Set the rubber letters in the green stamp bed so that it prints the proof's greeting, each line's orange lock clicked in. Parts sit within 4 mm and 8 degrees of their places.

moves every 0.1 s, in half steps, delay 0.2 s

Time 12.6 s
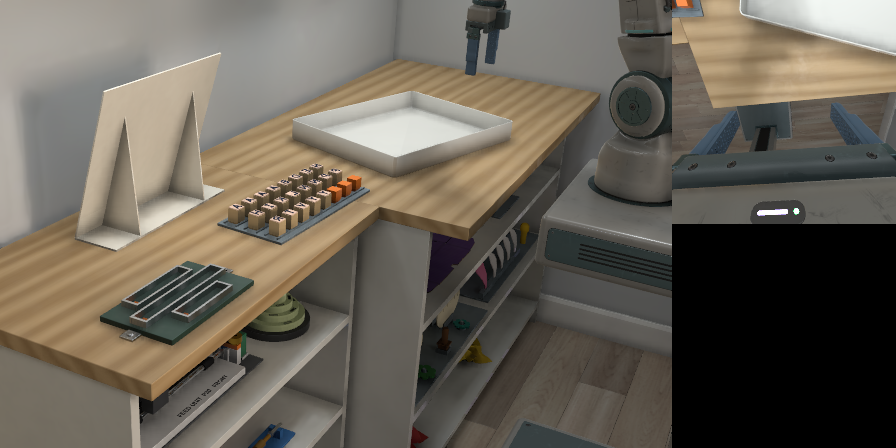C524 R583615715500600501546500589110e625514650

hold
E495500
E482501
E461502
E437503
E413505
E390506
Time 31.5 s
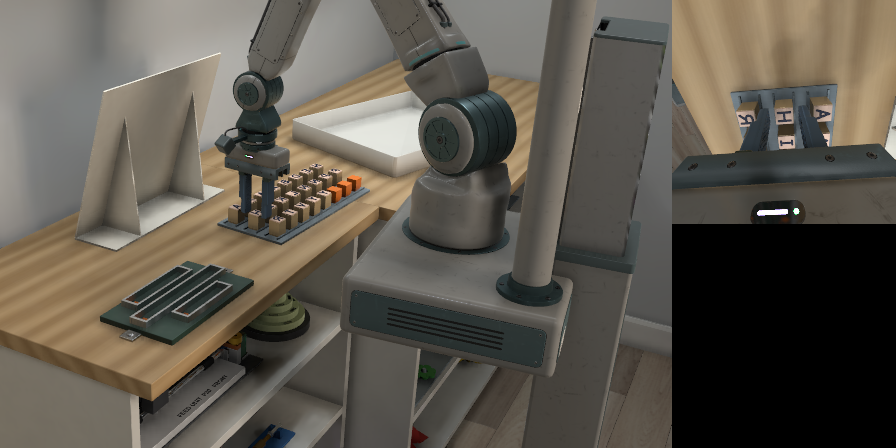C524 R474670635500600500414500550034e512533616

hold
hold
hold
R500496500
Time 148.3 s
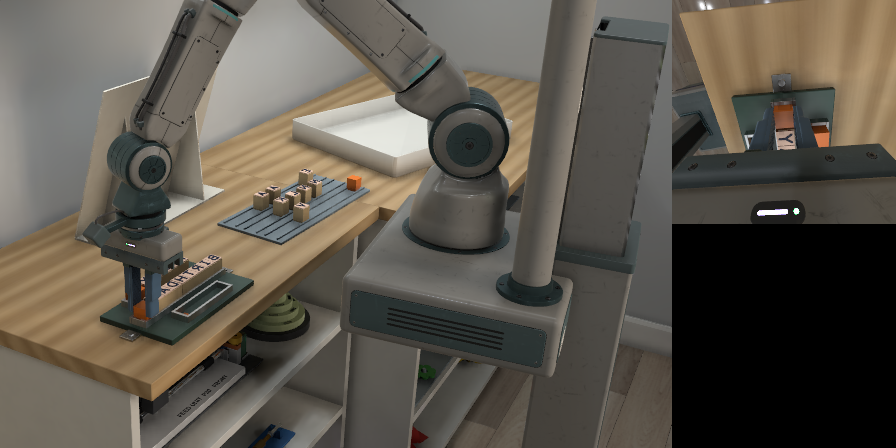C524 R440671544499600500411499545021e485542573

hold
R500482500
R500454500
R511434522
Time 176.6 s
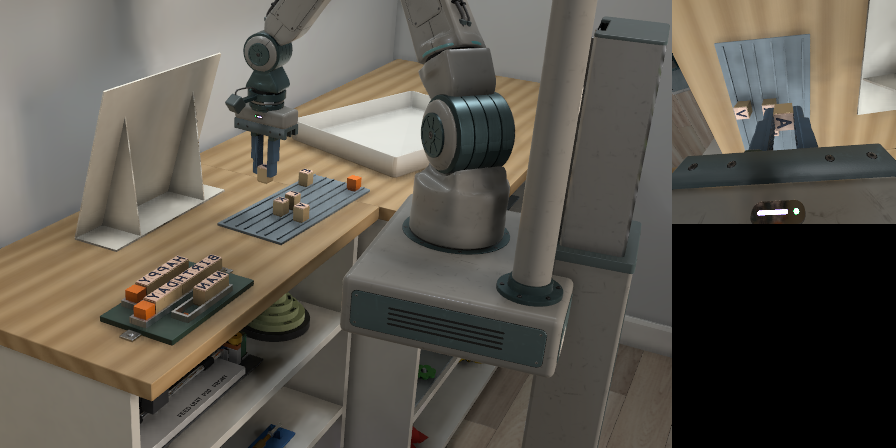C524 R476655649499600502414499551021e529530623

R475500373498496501500
R473500374
R473500374
R473500371500498500500
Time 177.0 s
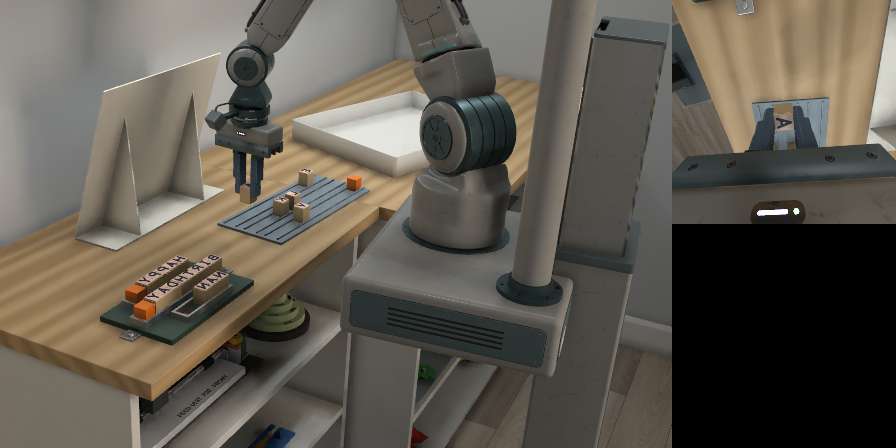C524 R471655622499600501413499549021e522525611

R475500373
R473500374498496501500
R473500374e466504453
R473502374
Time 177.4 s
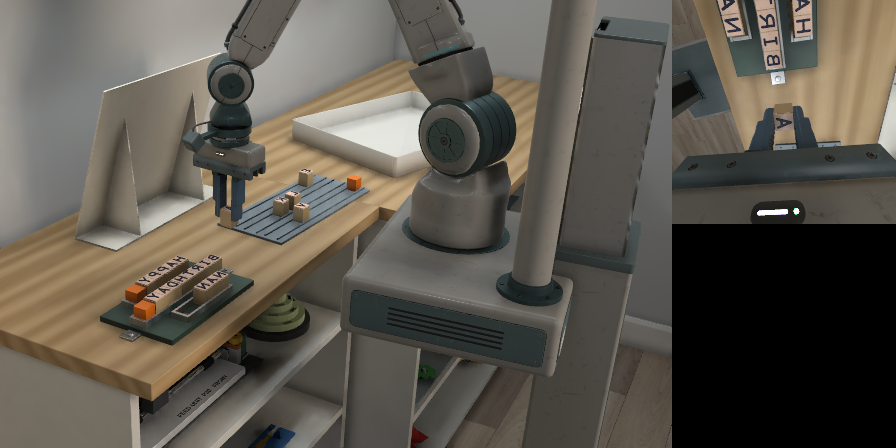C524 R465655595499600501412498548021e515523598

R473504377500498500500
R476512390
R481522409
R488530442
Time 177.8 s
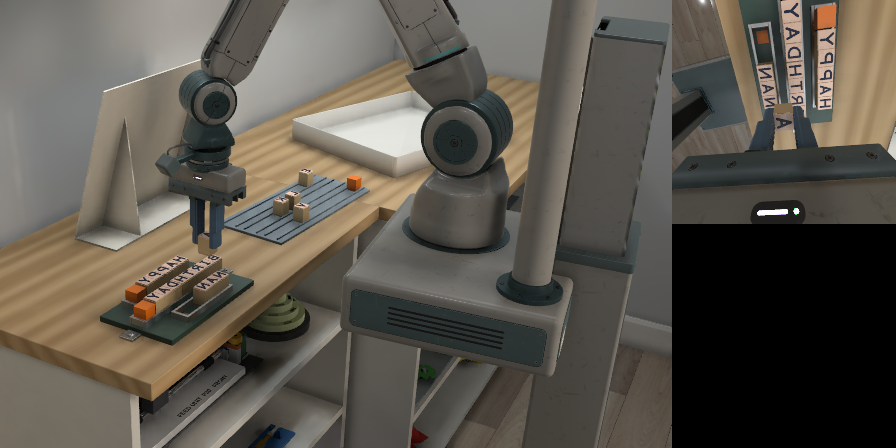C524 R459655568498600501412498547021e507525587

R494532468498498501500
R498520488
hold
R500500500
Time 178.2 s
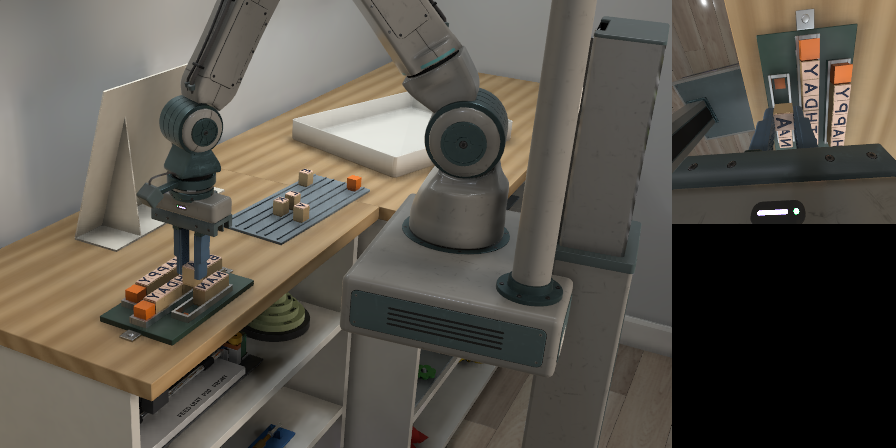C524 R456660555499600501411498546021e499529579

hold
hold
R503500500
R504502499
R503510500
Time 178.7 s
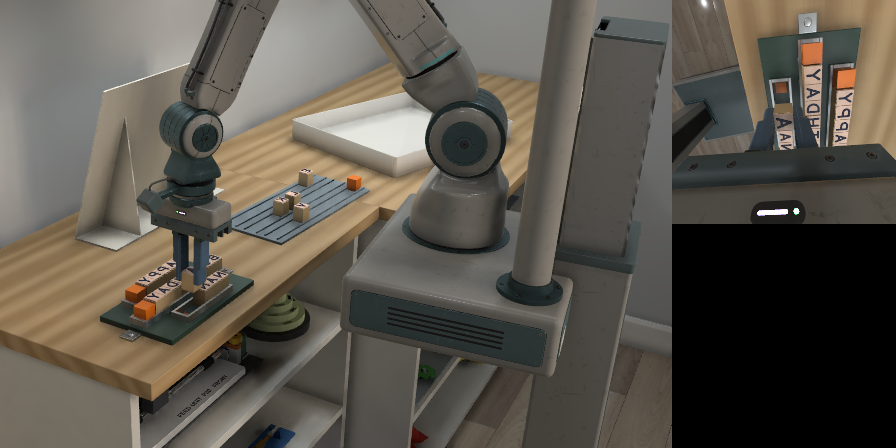C524 R456662554498600500411498546021e498529579

R502520499
R501528502
R501530502
R502528506
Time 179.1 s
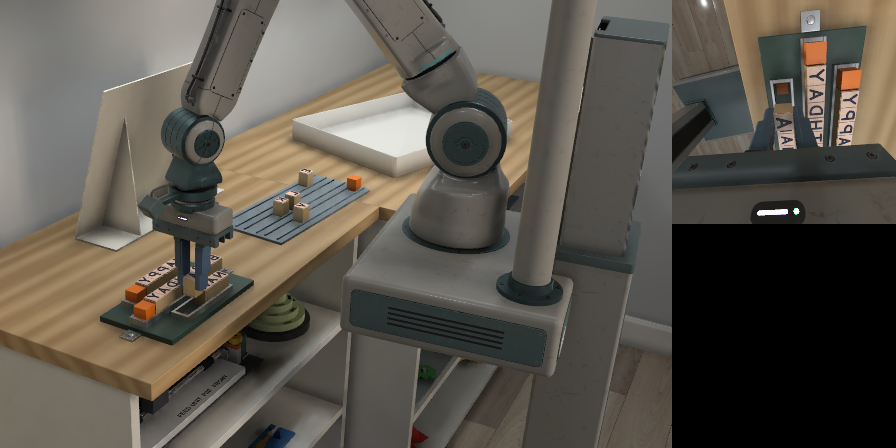C524 R457665553498600500411498546021e497530578

R504524505
R503518503
R501514502
hold
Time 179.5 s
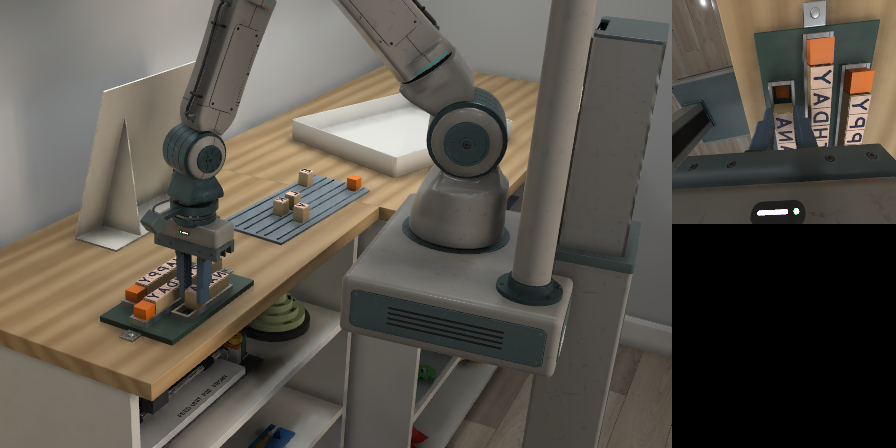C524 R457670554498600500411498546021e493534577

hold
R500500500
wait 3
R500500500500500500513
hold
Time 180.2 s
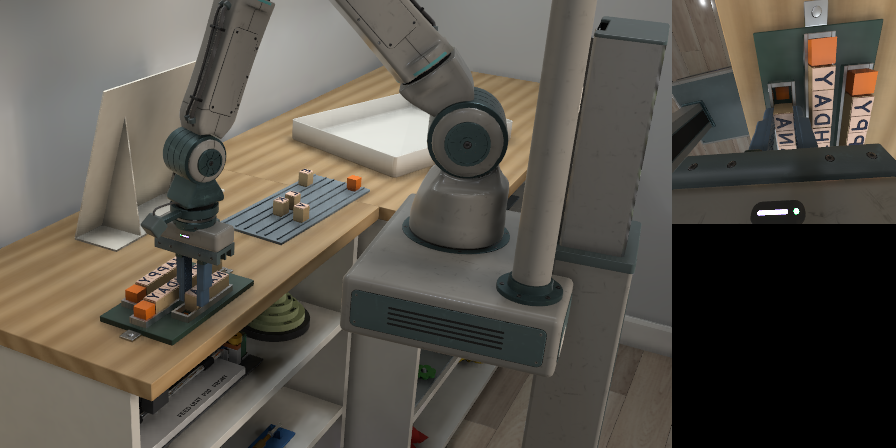C524 R457671554498600500411498546021e492534576

hold
hold
R500498500
R501478502
R502452506
